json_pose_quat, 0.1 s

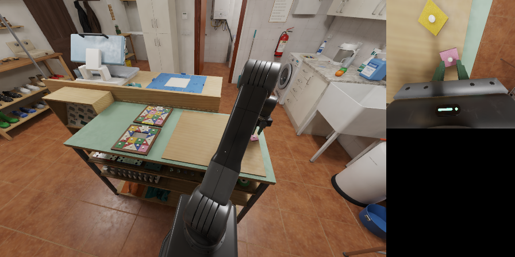R 609 -255 62, 0 0 -100, 17 -99 0, 28. Base. Head 11 42. Camera -86 15 666, 73 15 -67, 20 -98 0
{"arm": {"position": [0.609, -0.255, 0.062], "rotation": [0.002, -0.996, -0.086, 0.000], "gripper": 0.028}, "base": [0.000, 0.000, 0.000], "head": [0.198, 0.732]}

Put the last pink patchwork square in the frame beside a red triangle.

{"arm": {"position": [0.610, -0.254, 0.062]}}
